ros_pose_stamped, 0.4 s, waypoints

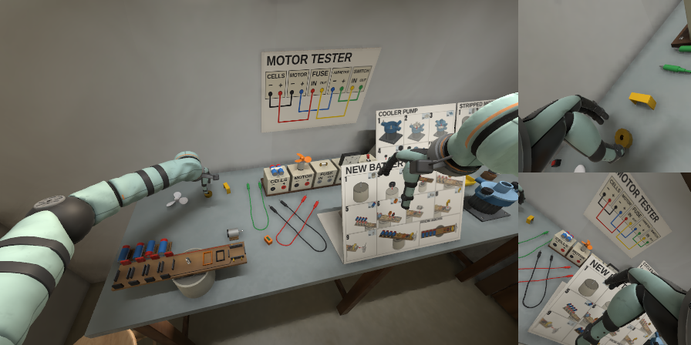R 451 -255 1117, 0 0 -100, 100 1 0, 81, tips 13 -10 103, 18 89 104, 3 90 105. L 666 264 879, 0 0 -100, -98 -18 0, 46, tips 13 -10 104, 18 -68 105, 3 -69 105. Base. Camera 139 7 1397, 77 7 -64, 8 -100 -1
right_pose: {position: {x: 0.4509, y: -0.2548, z: 1.1166}, orientation: {x: -0.705, y: -0.709, z: 0.000, w: 0.001}}
right_gripper: {position: 0.0806}
right_thumb: {thumb_x: 0.0127, thumb_y: -0.0105, thumb_z: 0.1033}
right_index: {index_x: 0.0178, index_y: 0.0891, index_z: 0.1042}
right_middle: {middle_x: 0.0034, middle_y: 0.0897, middle_z: 0.1052}
left_pose: {position: {x: 0.6657, y: 0.2644, z: 0.8789}, orientation: {x: -0.767, y: 0.642, z: 0.000, w: 0.001}}
left_gripper: {position: 0.0459}
left_thumb: {thumb_x: 0.0129, thumb_y: -0.0102, thumb_z: 0.1042}
left_index: {index_x: 0.0177, index_y: -0.0681, index_z: 0.1051}
left_middle: {middle_x: 0.0035, middle_y: -0.0692, middle_z: 0.1051}
base: {forward: 0.0000, left: 0.0000, turn_left: 0.000}

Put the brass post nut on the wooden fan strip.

right_pose: {position: {x: 0.4509, y: -0.2549, z: 1.1166}, orientation: {x: -0.705, y: -0.709, z: 0.000, w: 0.002}}
right_thumb: {thumb_x: 0.0126, thumb_y: -0.0103, thumb_z: 0.1033}
right_index: {index_x: 0.0178, index_y: 0.0890, index_z: 0.1043}
right_middle: {middle_x: 0.0034, middle_y: 0.0896, middle_z: 0.1053}
left_pose: {position: {x: 0.6656, y: 0.2640, z: 0.8378}, orientation: {x: -0.764, y: 0.645, z: 0.003, w: -0.002}}
left_gripper: {position: 0.0461}
left_thumb: {thumb_x: 0.0131, thumb_y: -0.0100, thumb_z: 0.1042}
left_index: {index_x: 0.0177, index_y: -0.0684, index_z: 0.1051}
left_middle: {middle_x: 0.0034, middle_y: -0.0692, middle_z: 0.1051}
base: {forward: 0.0000, left: -0.0001, turn_left: 0.000}
